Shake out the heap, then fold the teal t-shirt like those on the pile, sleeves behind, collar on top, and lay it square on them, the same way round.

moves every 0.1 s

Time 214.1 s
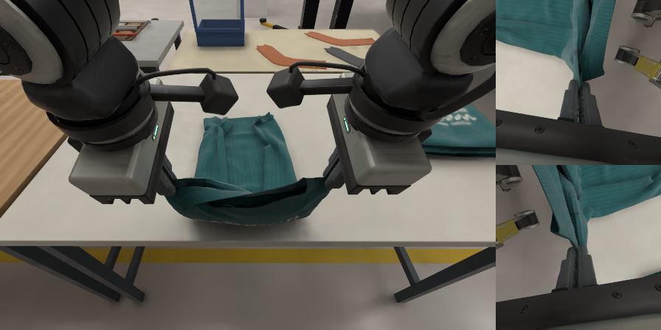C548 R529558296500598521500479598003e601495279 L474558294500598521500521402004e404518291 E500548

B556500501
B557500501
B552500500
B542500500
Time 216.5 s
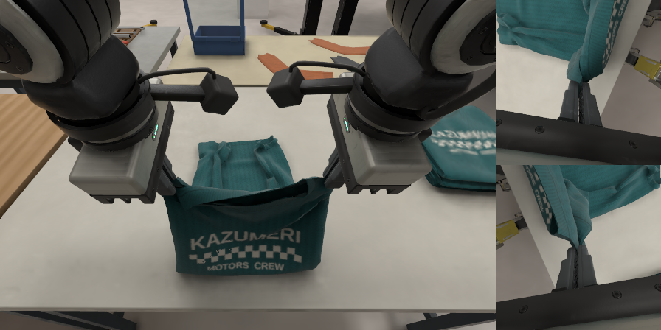C548 R529558296500598521500479598003e601495282 L474558294500598521500521402004e404518293 E500548

hold
hold
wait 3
R500497507496500500500 L499497507496500500500e497495497
R499495514492500500500 L499495513492500500500e494491495
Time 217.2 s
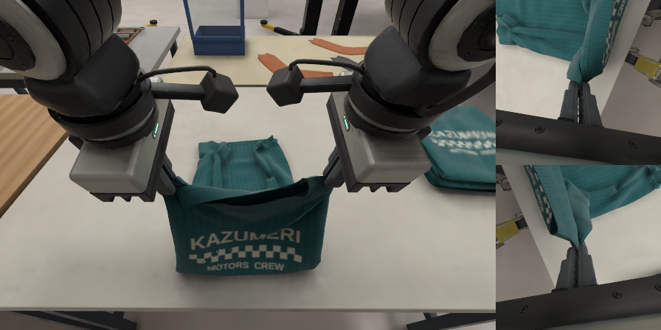C548 R529558297500598519500481598003e601496282 L474558295500598519500519402004e403517293 E500548

R499495517491500500500 L499495517491500500500e497494497
R499497517491500500500 L499496517492500500500
R498498517492500500500 L498497517492500500500
R498499518491500500500 L498499517491500500500
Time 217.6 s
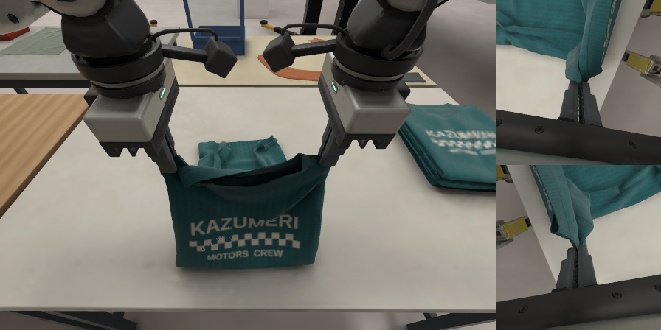C548 R528556304500600505500495600003e599498285 L473556302500600505500505400004e403516292 E500548

R498500518491500500500 L498501517491500500500
R499502518490500500500 L499502517490500500500
R498506518489500500500 L498506518489500500500e506501504
R498511519489500500500 L498512519488500500500e506500504
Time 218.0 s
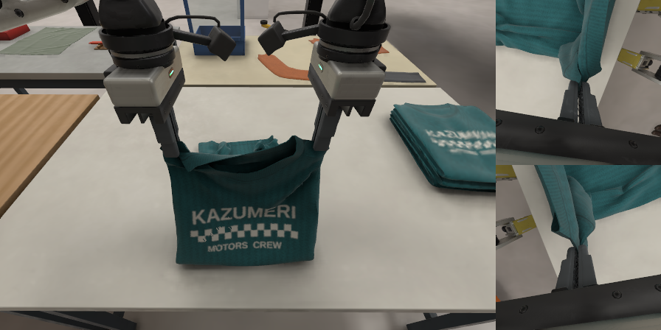C548 R528557312500599490500510599003e594501290 L472557310500599489500489401004e405518294 E500548

R498517520489500500500 L498517519489500500500e509504506
R498521520488500500500 L498520519489500500500
R498523519488500500500 L498523519488500500500
R497523519489500500500 L498524519488500500500
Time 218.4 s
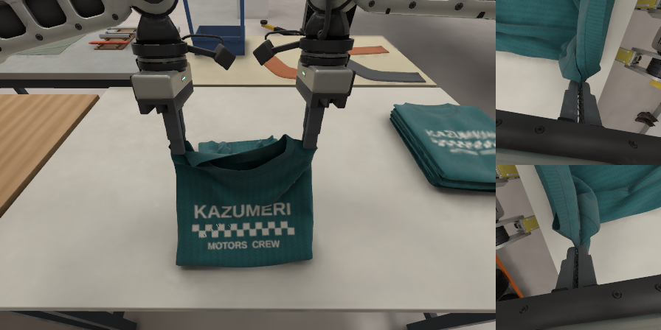C548 R527566321500596472500528596003e587509297 L471566318500596472500472404004e410522297 E500548

R498523519489500500500 L498523519489500500500e515510508
R498522519490500500500 L498521519491500500500e517502508
R498520519493500500500 L498519518493500500500e515502506
R498519519496500500500 L498518519496500500500
